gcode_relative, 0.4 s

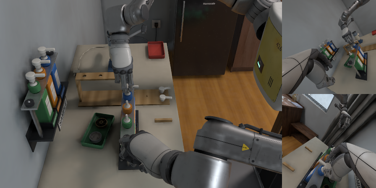R 619 36 1002, 0 3 -100, -5 100 3, 16, tips 16 33 134, 26 65 135, 6 66 134, -11 46 60. L 586 393 1065, 30 -30 -91, -64 64 -42, 30, tips 15 -28 134, 26 -73 135, 7 -74 135, -11 -43 71. Base. Camera 575 807 1638, 0 -75 -66, -100 2 -2

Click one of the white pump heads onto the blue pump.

T1 G91 G1 X-0.1 Y-0.3 Z-3.7 A0.1 B-0.1 C0.2 S0.5
T1 M100 (thumb) 5.0 8.2 -5.1
T1 M100 (index) -0.2 -2.3 -0.8
T1 M100 (middle) -0.2 -5.2 -2.5
T2 G91 G1 X0.0 Y0.0 Z0.0 A0.0 B0.0 C0.0 S30.1
